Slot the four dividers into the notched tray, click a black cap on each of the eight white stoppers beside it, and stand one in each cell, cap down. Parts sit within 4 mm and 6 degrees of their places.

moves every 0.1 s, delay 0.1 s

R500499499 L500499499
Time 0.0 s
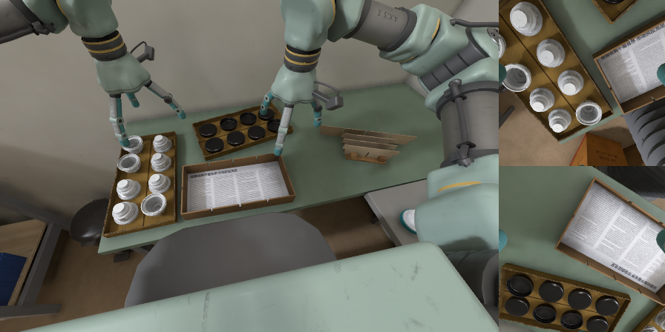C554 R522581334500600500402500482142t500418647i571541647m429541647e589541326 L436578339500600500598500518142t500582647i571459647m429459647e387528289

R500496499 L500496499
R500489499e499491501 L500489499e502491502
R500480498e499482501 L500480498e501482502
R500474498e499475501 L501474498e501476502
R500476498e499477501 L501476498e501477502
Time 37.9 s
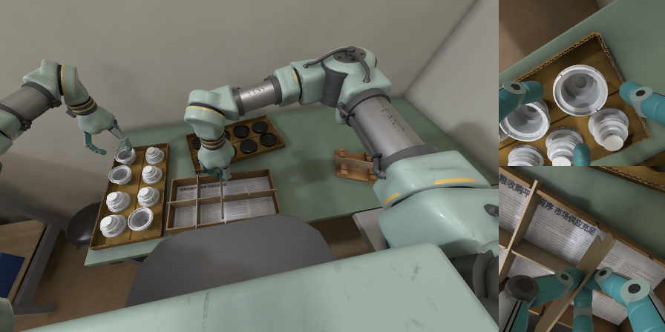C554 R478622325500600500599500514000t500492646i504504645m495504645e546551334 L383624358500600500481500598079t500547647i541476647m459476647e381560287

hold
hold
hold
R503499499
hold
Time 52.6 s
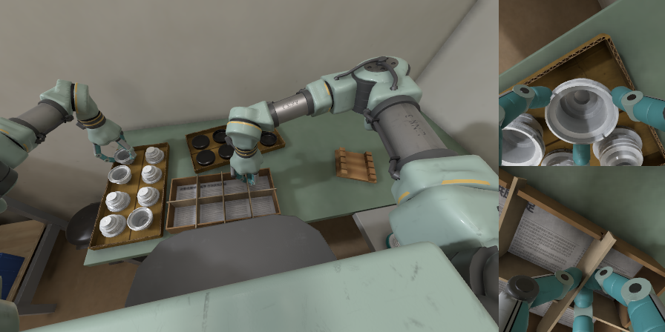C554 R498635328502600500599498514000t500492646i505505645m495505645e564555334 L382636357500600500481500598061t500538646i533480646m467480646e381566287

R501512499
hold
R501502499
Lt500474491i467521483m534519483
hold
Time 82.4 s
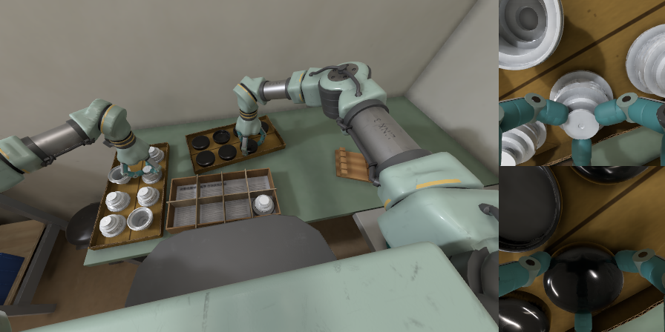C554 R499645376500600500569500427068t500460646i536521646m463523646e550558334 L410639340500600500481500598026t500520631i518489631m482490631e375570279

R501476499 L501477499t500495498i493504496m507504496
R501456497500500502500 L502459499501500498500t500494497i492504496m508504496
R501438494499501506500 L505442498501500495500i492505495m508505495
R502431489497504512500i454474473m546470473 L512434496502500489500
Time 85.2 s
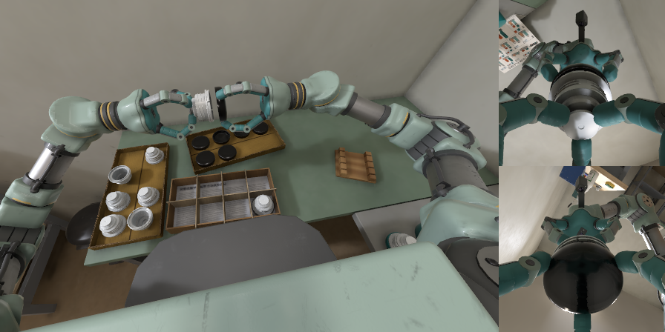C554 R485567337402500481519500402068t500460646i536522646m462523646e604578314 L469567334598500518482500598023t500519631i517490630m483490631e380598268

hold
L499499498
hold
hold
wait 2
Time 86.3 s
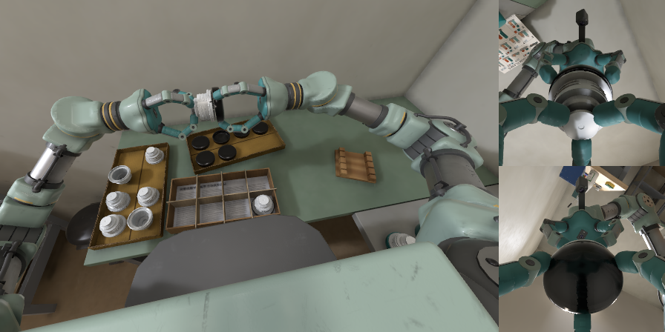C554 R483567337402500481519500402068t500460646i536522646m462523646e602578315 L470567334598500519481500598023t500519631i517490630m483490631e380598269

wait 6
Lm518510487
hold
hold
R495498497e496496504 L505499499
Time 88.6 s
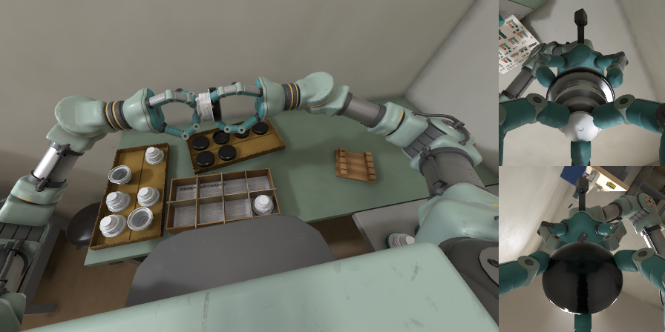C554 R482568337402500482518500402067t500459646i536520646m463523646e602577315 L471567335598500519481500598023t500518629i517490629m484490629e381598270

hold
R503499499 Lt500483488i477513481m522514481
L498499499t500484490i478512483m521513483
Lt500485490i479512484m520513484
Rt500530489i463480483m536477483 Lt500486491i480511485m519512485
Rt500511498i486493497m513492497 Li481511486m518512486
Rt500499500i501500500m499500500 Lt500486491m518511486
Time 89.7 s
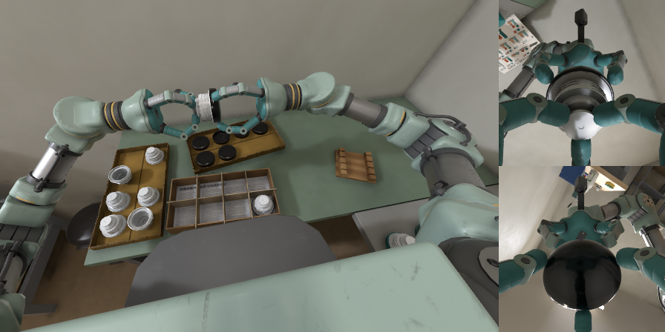C554 R483568336402500481519500402074t500455646i539521646m461524646e602578315 L471567335598500519481500598023t500519631i518490630m484490630e380598269

Rm498500500
hold
hold
R502499499 L498498498
R514499502 L488499496
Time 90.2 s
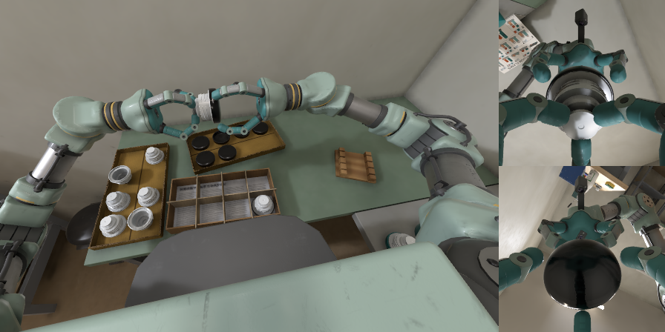C554 R483568337402500481519500402080t500452646i542524646m458525646e603578315 L471567334598500518482500598023t500519631i518490630m484490630e380598269

R526502506502500497500 L478501492500500502500
R525512512507499489500 L479509487499500510500
R516523517513499481500 L488517482497500519500
R503531520517498474500 L502524480495500527500
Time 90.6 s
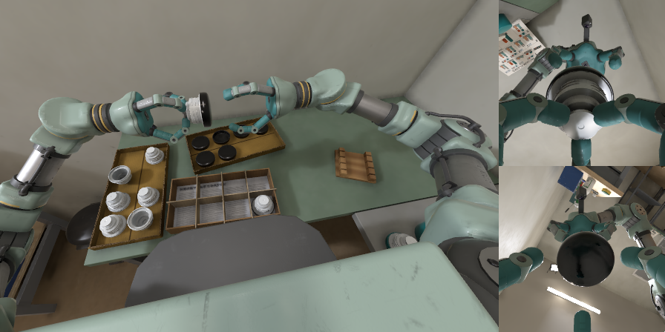C554 R490571340402510481519504402080t500452646i542524646m458525646e606574313 L465570331598509518481500598023t500519631i518490630m484490630e375594265

R495535522518497471500 L512528480494500531500
R490536522519496470500 L519530480494500532500
R488537521519495469500 L521530480495500532500
R488537521518494469500 L522530480495499532500
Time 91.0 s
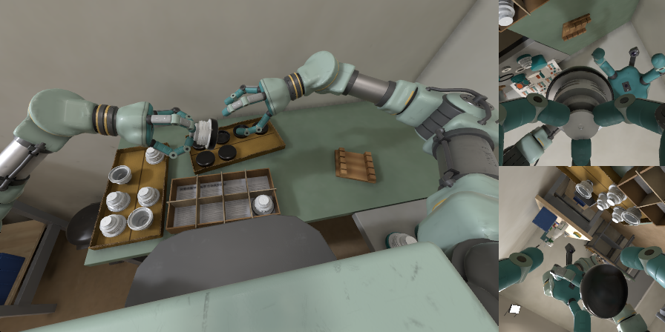C554 R488583347410540482526515405080t500452646i542524646m458525646e602565318 L469580326591539517482500598023t500519631i518490630m484490630e371584267

R488537521518493469500 L523530480495499532500
R488537521517491469500 L523530481495499533500
R487538521516490469500 L523531481495499533500
R487538521515490468500 L523531481495499533500
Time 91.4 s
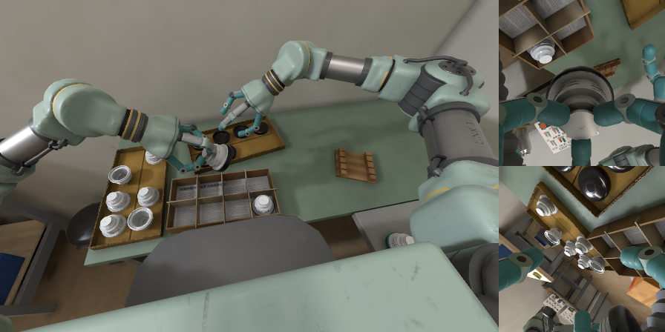C554 R484599355435574487543522413080t500452646i542524646m458525646e585551328 L477593319567573513481499598023t500519631i518490630m484490630e377571281

R487538520514489468500 L524531481494499532500
R487538520514488468500 L524531481494500532500
R486538520513488468500 L524531481494500532500
R486541520511487468500 L524532481495500533500
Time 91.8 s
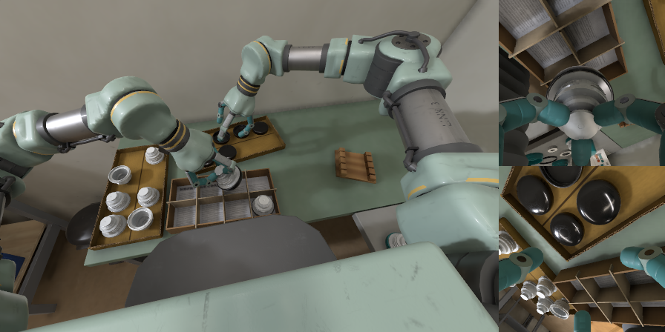C554 R481611361462592492559517421080t500452646i542524646m458525646e568545333 L483603313541591509481499598023t500519631i518490630m484490630e389563294

R487544519510488469500 L523532481495499532500
R490546514507490475500 L520530483497500527500
R493544509505493483500 L515527487497500521500
R496531504503496491500 L510518491499500513500
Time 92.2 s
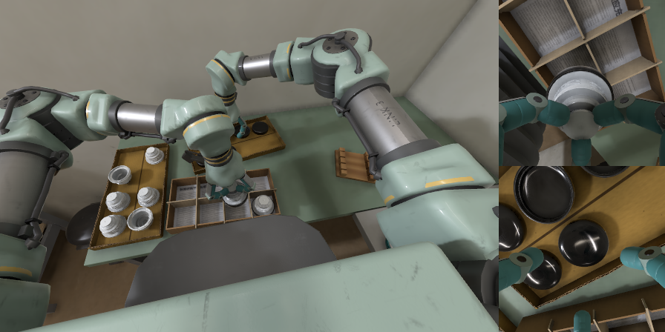C554 R478628368497600498573501431080t500452646i542524646m458525646e537546333 L489615307506600503482498598023t500519631i518490630m484490630e417555310

R498516501
Lt500486491i483510488
hold
hold
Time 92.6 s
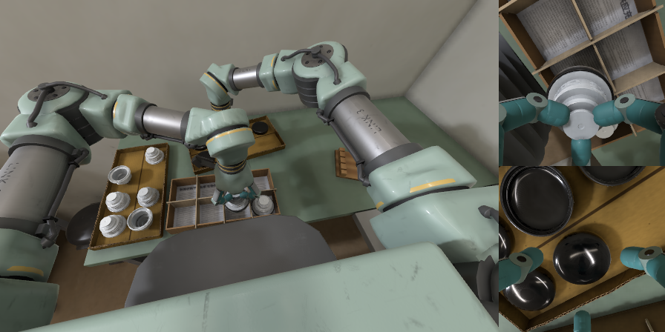C554 R478632369500600500574500433080t500452646i542524646m458525646e534549333 L490617306500600503481497598023t500519631i518490630m484490630e421555311

hold
L500509498502500501500
L500520498503500502500
L500530497503500502500
L500533498
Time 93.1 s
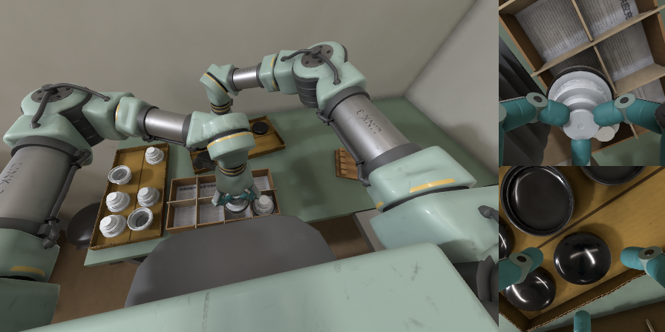C554 R477632369500600500574500433080t500452646i542524646m458525646e534549333 L490620306499600505482495598023t500519631i518490630m484490630e422556311

L499533499
L499531499501500500500
L500526499
L500520499
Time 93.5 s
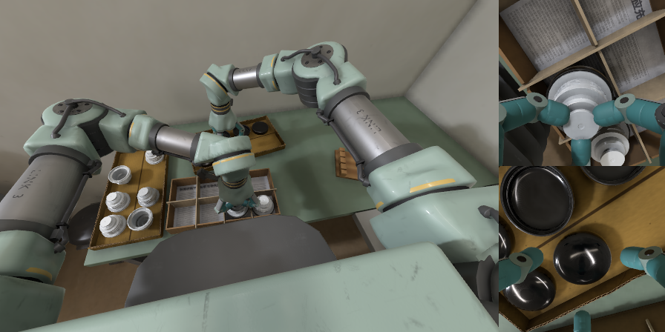C554 R477632369500600500574500433080t500452646i542524646m458525646e534549333 L490631306498600506482494598023t500519631i518490630m484490630e423563311

L500512499
hold
hold
hold
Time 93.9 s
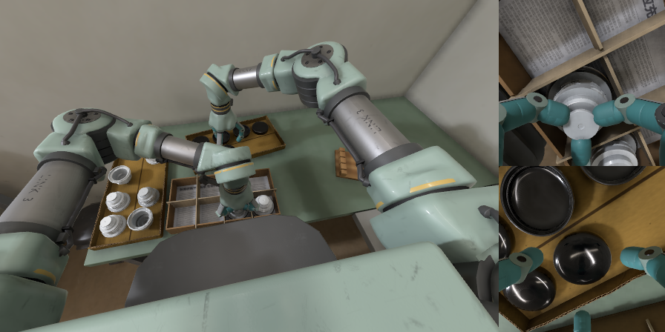C554 R477632369500600500574500433080t500452646i542524646m458525646e534549333 L490637306498600507482493598023t500519631i518490630m484490630e423567310

Lt500489493i486507492m513509491
Lt500496498i495503498m505503498
Lt500501500i500500501m500500501
Lt500502500i501499500m499499500
Lt500503500i502498500m498499500
Lt500503499i503498499m497498499
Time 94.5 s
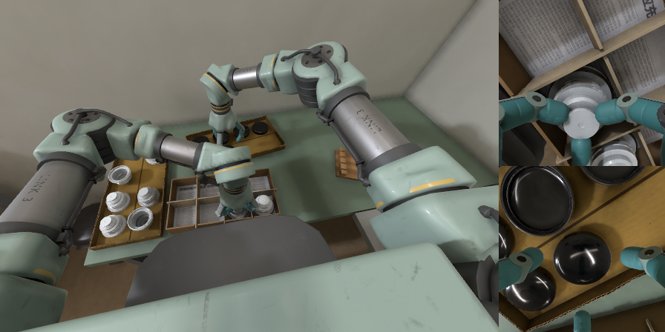C554 R478632369500600500574500433080t500452646i542524646m458525646e534549333 L490636306498600507482493598027t500522632i519490631m483489631e423567311

Lt500509501i507495501m492496501
Lt500507501i508494502m491495502
Li504497502m494497502
Lt500501500
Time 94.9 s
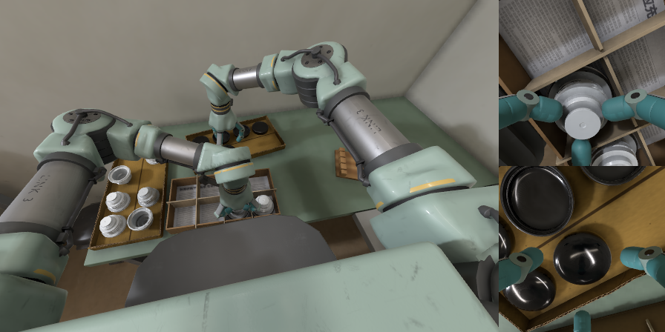C554 R477632369500600500574500433080t500452646i542524646m458525646e534549333 L490637306498600507482493598041t500529633i525486631m476486631e423567310

L501497498
L501485499
L498472500
L486463509
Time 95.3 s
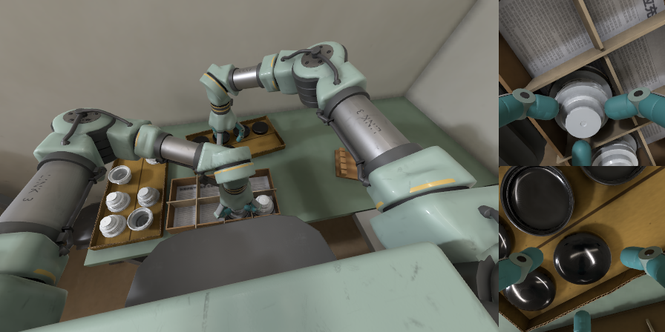C554 R477632369500600500574500433080t500452646i542524646m458525646e534549333 L490636306498600506482493598045t500530633i526485633m474485632e423566311

L471464518
L455474529499500500500
L445486536
L439495540498500499500
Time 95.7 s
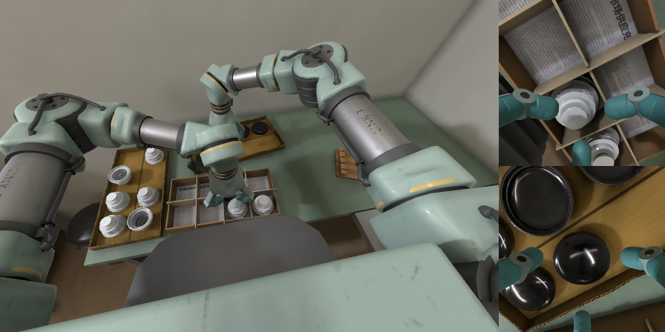C554 R477632369500600500574500433080t500452646i542524646m458525646e534549333 L482625311498600507482493598045t500530633i526485633m474485632e414558309

L437498541
L436499541
L436499541499500500500
L437500541
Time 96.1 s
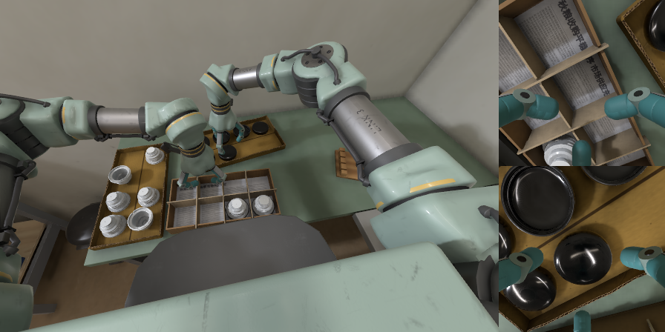C554 R478632369500600500574500433080t500452646i542524646m458525646e534549333 L463624324499600504482495598045t500530633i526485633m474485632e397554301

L437500542499500500500
L437500542499500500500
L437499542499500500500
L437499541499500500500
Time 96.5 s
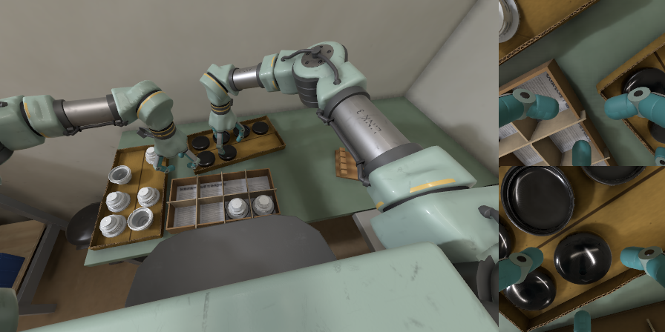C554 R478632369500600500574500433080t500452646i542524646m458525646e534549333 L439625340500600502482498598045t500530633i526485633m474485632e387552293

L437499541499500500500
L438499540499500500500
L441499539
L451499532
